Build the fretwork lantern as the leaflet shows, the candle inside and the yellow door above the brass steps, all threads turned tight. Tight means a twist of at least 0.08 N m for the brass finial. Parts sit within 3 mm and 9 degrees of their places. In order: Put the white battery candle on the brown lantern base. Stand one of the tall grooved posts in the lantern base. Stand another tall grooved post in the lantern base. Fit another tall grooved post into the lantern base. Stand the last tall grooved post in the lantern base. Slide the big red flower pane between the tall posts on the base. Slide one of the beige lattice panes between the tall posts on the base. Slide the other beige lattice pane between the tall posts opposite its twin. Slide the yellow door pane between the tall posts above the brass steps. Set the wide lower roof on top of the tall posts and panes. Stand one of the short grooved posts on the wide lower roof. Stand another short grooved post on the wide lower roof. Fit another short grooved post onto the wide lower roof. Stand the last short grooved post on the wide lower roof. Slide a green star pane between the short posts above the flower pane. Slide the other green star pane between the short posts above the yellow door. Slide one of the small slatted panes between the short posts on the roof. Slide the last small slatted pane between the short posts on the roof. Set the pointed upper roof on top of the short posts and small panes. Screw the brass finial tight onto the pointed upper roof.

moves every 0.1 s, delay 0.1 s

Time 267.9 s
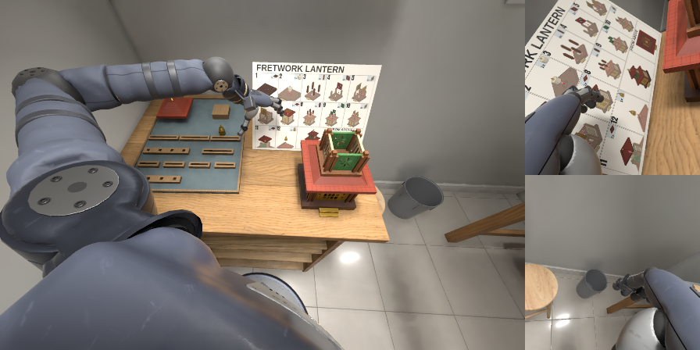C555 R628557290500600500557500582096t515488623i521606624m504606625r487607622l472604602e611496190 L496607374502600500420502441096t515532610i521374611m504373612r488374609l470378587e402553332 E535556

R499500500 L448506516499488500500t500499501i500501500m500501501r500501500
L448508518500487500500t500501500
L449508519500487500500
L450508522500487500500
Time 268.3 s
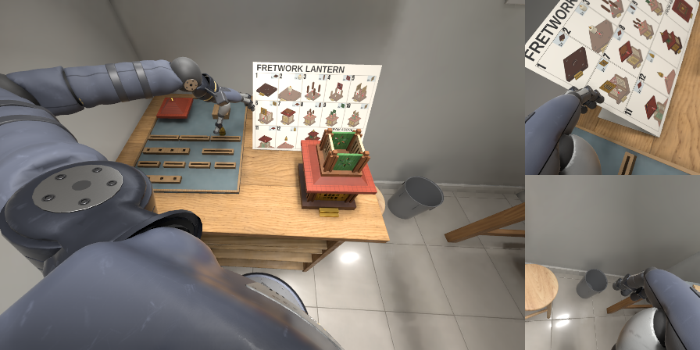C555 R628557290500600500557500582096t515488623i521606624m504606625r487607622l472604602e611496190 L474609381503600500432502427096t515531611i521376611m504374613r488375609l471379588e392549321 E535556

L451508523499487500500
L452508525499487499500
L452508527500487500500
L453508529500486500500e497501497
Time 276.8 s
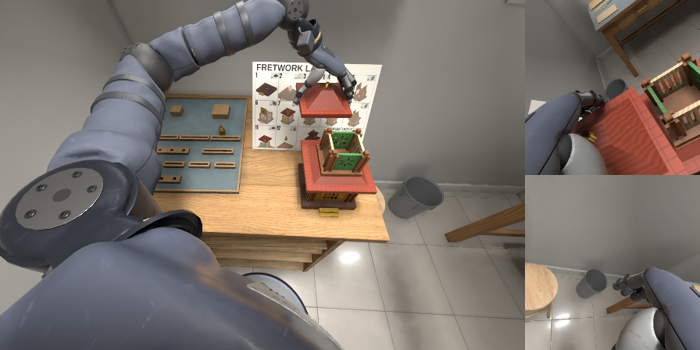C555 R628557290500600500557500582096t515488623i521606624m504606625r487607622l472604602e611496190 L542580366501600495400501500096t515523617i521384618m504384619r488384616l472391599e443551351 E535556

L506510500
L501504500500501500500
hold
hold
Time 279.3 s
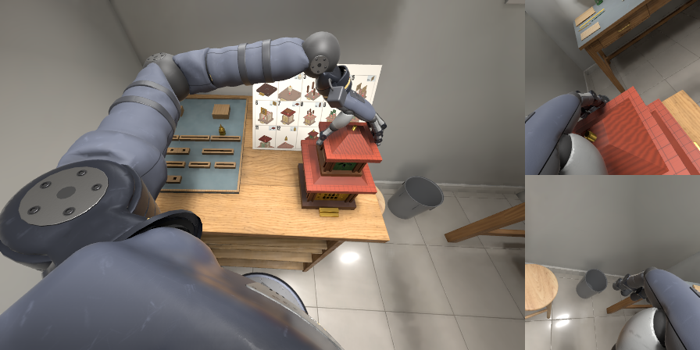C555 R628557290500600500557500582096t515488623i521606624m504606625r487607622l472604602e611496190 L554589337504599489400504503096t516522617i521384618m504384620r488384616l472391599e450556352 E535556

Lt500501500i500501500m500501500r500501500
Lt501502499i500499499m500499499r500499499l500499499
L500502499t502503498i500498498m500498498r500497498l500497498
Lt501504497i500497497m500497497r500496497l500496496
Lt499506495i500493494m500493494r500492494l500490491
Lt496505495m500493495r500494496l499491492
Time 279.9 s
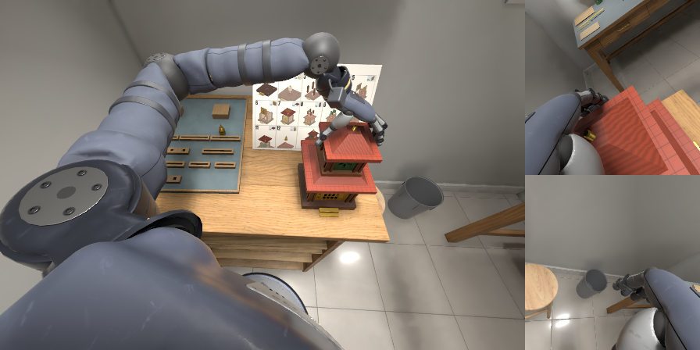C555 R628557290500600500557500582096t515488623i521606624m504606625r487607622l472604602e611496190 L554589337504599489400504503096t518527615i521380615m504381617r488381613l472388597e450556352 E535556

Lt497504495i500497498l499493493
L499495500t499501499r500499499l499497497
L499486501t500499501
L500477501l500499499e503487501
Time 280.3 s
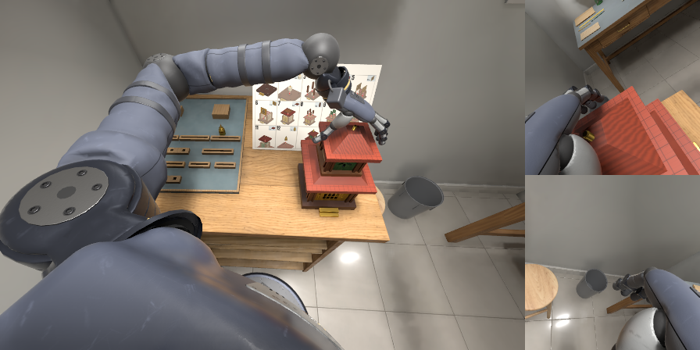C555 R628557290500600500557500582096t515488623i521606624m504606625r487607622l472604602e611496190 L553589337504599489400504503096t514533609i521375611m504374612r488375609l471379589e449556352 E535556

L501471500e504484501
Re500501500 L500471499e504485501
L500476499
L500484500
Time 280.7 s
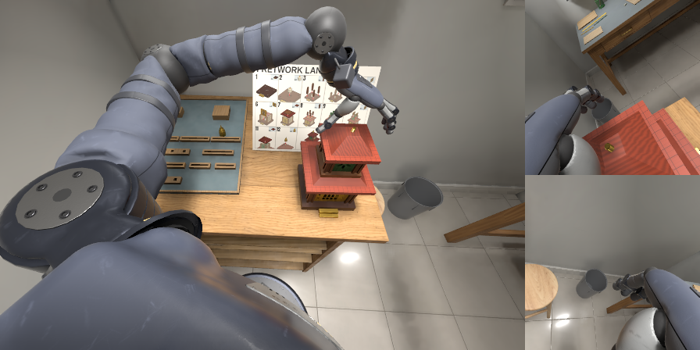C555 R628558290500600500557500582096t515488623i521606624m504606625r487607622l472604602e611496190 L554579337504599489400505503096t515532611i521375611m504374612r488374609l471378588e451551352 E535556

L500492501
hold
hold
hold
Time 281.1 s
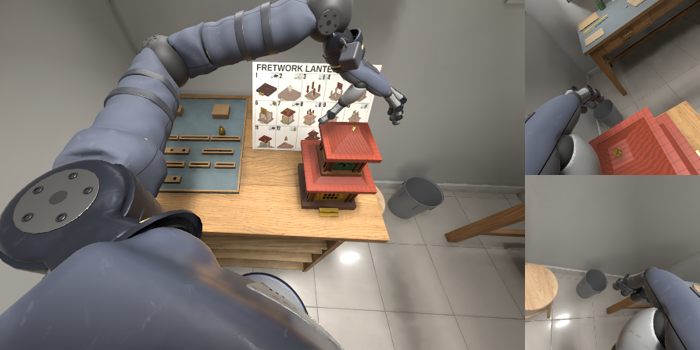C555 R628557290500600500557500582096t515488623i521606624m504606625r487607622l472604602e611496190 L553574337504599489400505503096t515532611i521375611m504374612r488374609l471378588e451549352 E535556

Lt500499501i500501501
Lt501496504i501505505m500503503r500509504l500502502
Lt503490508i502511509m501509507r500544507l501518513
Lt498484510i502516511m502514510r501576483l505559514
Lt501485508i502512507m502515509r502568459l508576485
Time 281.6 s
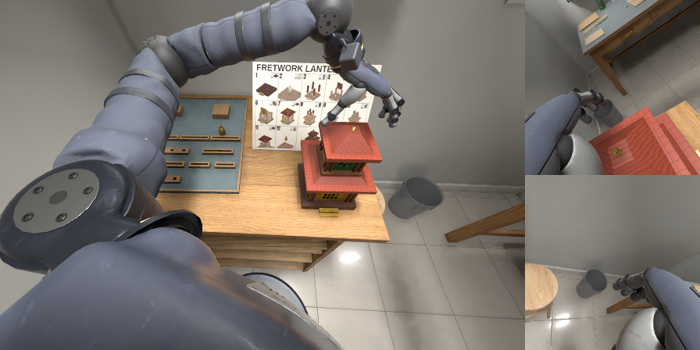C555 R628557290500600500557500582096t515488623i521606624m504606625r487607622l472604602e611496190 L553574337504599489400505503096t516525617i523383618m505380617r488406616l471392598e451549352 E535556

Lt502491504i501509504m501511506r502536454l507556457
Lt500496502l503520462
Lr501501491l501502485
Ll501500498
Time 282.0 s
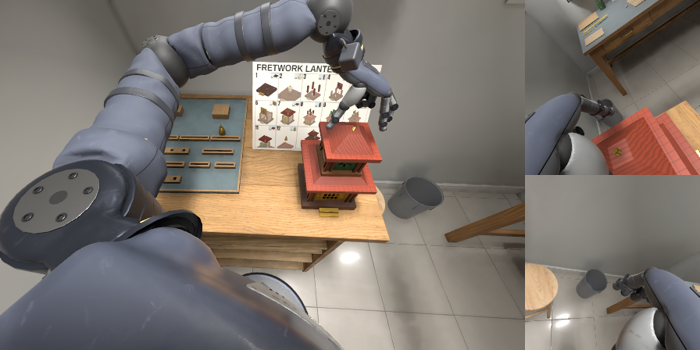C555 R628557290500600500557500582096t515488623i521606624m504606625r487607622l472604602e611496190 L553574337504599489400505503096t516513623i524398625m506394625r490460568l478461563e451549353 E535556

L499494500t500492502i500506500m500509500r500500499l500500497
L498484501500499500500t500486502i500510500m500512500
L493478504500497500500t500486501i500510500m500512500r500500499
L485478510501495500500i500509499m500512500
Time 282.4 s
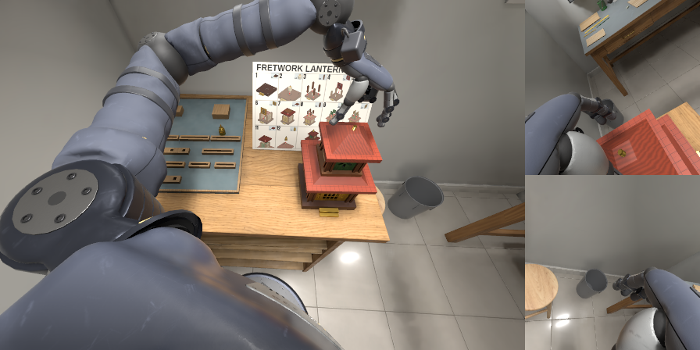C555 R628557290500600500557500582096t515488623i521606624m504606625r487607622l472604602e611496190 L553570337504599489400505502083t515503625i524407626m506404625r490460567l478461560e451547352 E535556

L475486516501492500500i500510500m500512500
L466499522501489501500i500511500m500512500
L460511526501487501500t500498498i500510500m500510500e459503492
L459518527501486501500t500492500i500505500m500505500e456506489
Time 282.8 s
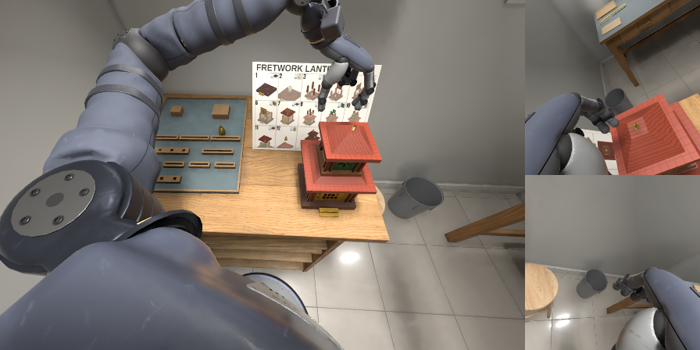C555 R628557290500600500557500582096t515488623i521606624m504606625r487607622l472604602e611496190 L541566345505600492401504489062t515496625i524419626m506419625r490460566l478461560e442545351 E535556

L459522526501486501500t500489500i500503500m500503500e456506486
L460523526501486501500t500499500e459506485
L460522527501487501500t500493499i500506499m500506499r500500499l501500498
L460523527501487501500t500497500i500501500m500501500r499500500l501500499
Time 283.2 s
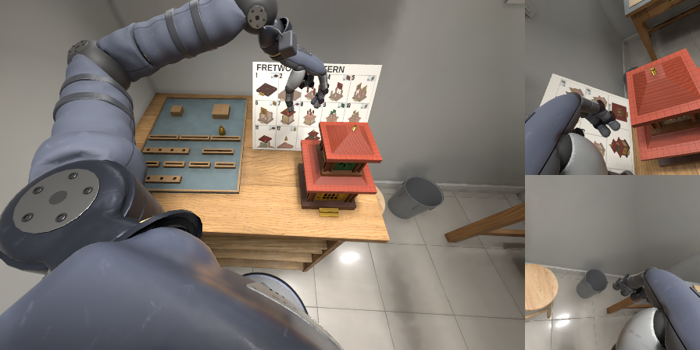C555 R628557290500600500557500582096t515488623i521606624m504606625r487607622l472604602e611496190 L524575357506600494405503468050t515489625i524424626m506423625r490460566l478461560e423548345 E535556

L459523527501486502500t500495500i500499500r500500501
L459522526501486502500r500500501
L460522526501486501500
L460522527501486501500
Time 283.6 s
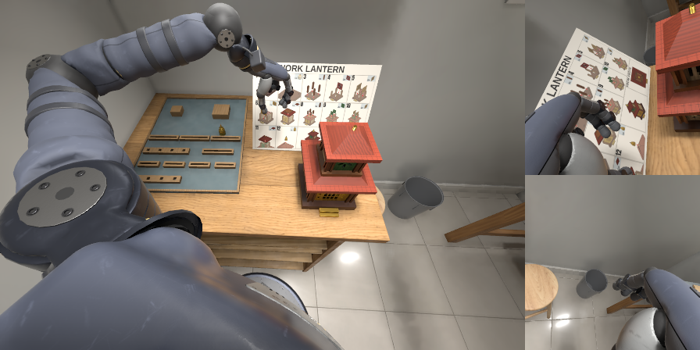C555 R628557290500600500557500582096t515488623i521606624m504606625r487607622l472604602e611496190 L506585369505600496414502450044t515483625i524424625m506424625r490460566l479461559e408550337 E535556

L460522527501487502500
L460522527501487502500
L460522527501486501500
L460522526501486501500
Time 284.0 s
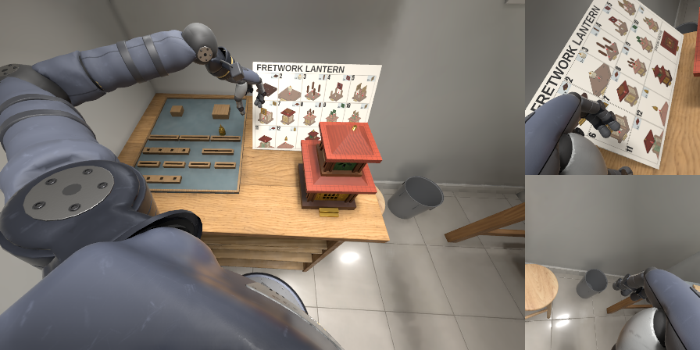C555 R628557290500600500557500582096t515488623i521606624m504606625r487607622l472604602e611496190 L489595380503600498426501433044t515483625i524424625m506424625r490460566l479461559e399550329 E535556

L460522526500486502500
L460522527500486502500
L461524527501487501500
L462528525501487501500
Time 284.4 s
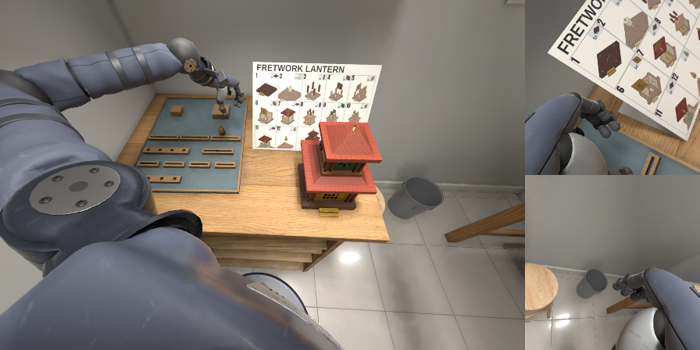C555 R628557290500600500557500582096t515488623i521606624m504606625r487607622l472604602e611496190 L471604392502600499441500419044t515483625i524424625m506424625r490460566l479461559e394549324 E535556

L467532521500489502500
L474535517500491502500
L484534511501494501500
L492527506501497500500
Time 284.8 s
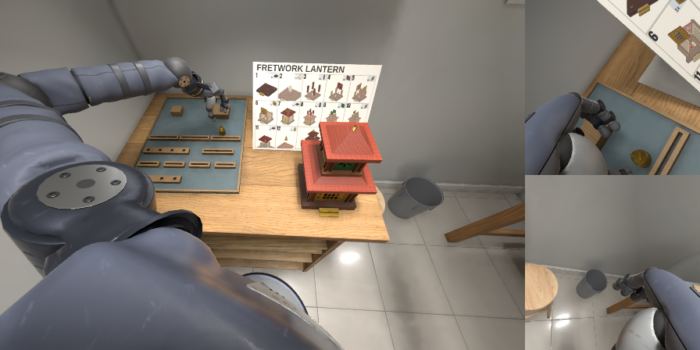C555 R628557290500600500557500582096t515488623i521606624m504606625r487607622l472604602e611496190 L458618401500600499454499411044t515483625i524424625m506424625r490460566l479461559e393550323 E535556

L497517502
L499507500
hold
hold
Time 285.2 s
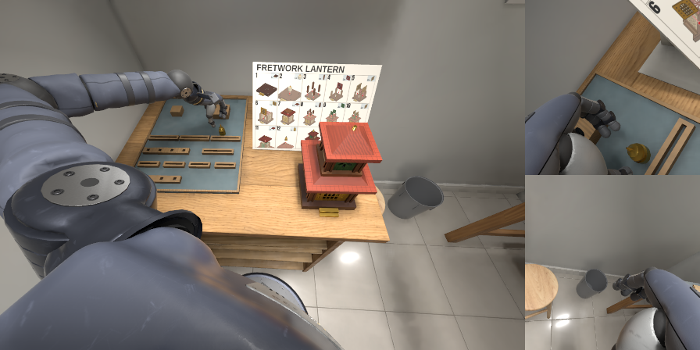C555 R628557290500600500557500582096t515488623i521606624m504606625r487607622l472604602e611496190 L457625401500600500455500411044t515483625i524424625m506424625r490460566l479461559e394551324 E535556

hold
L503507500
L505515499
L504521499
L502521500
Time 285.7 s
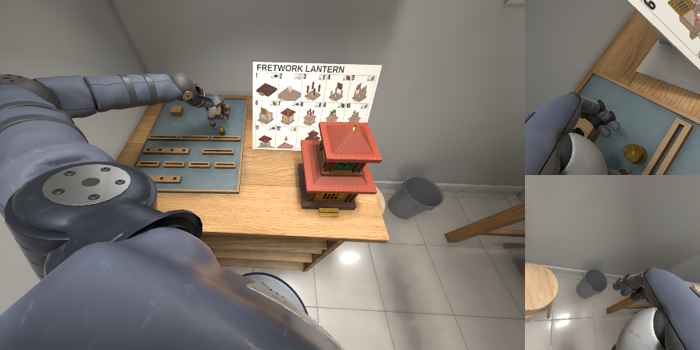C555 R628557290500600500557500582096t515488623i521606624m504606625r487607622l472604602e611496190 L458628401500600500455500411044t515483625i524424625m506424625r490460566l479461559e395552325 E535556

L500519500
L499516500
L500510500
hold
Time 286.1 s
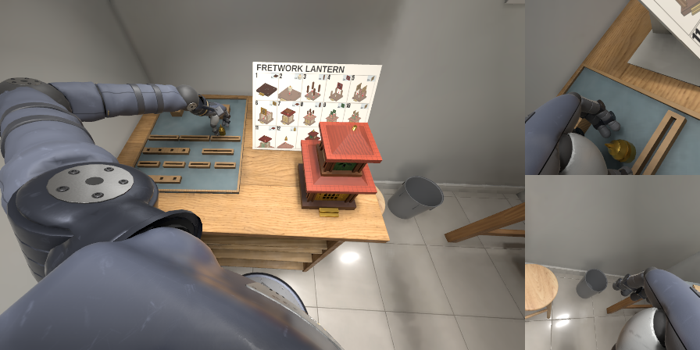C555 R628557290500600500557500582096t515488623i521606624m504606625r487607622l472604602e611496190 L458636401500600500455500411044t515483625i524424625m506424625r490460566l479461559e397555327 E535556

hold
Lt500495500i500504500m500504500
Lt500487500i500512500m500512500
Li500512500m500512500
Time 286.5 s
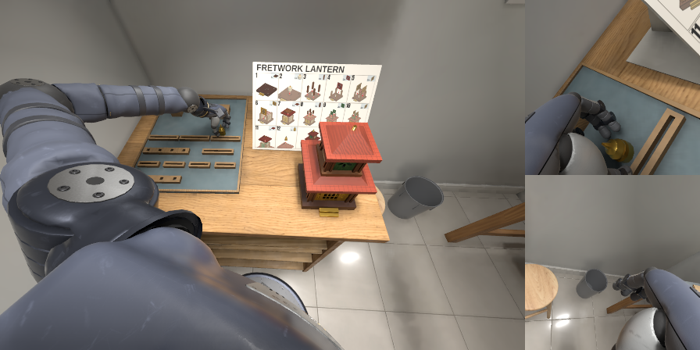C555 R628557290500600500557500582096t515488623i521606624m504606625r487607622l472604602e611496190 L458637401500600500455500411039t515481625i524426625m506427625r490460566l479461559e397555327 E535556

Lt500489500i500511500m500511500
Lt500495499i500502499m500502499r500500499
Lt501491497i499503499m500503498r500500497l500500498
Lt502484495i499505498m500506497
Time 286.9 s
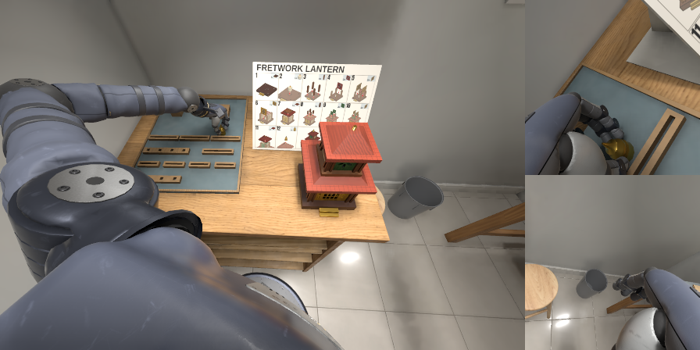C555 R628557290500600500557500582096t515488623i521606624m504606625r487607622l472604602e611496190 L458637401500600500455500411020t515471625i524436625m506436625r490460566l479461559e397555327 E535556

Lt501485495i499507498m500507497r500500497l501500497
L500498499t501485495i499509497m500509496r500500497
L500491499r500500497l501499498
L501481499m500509497r500500497l500500498
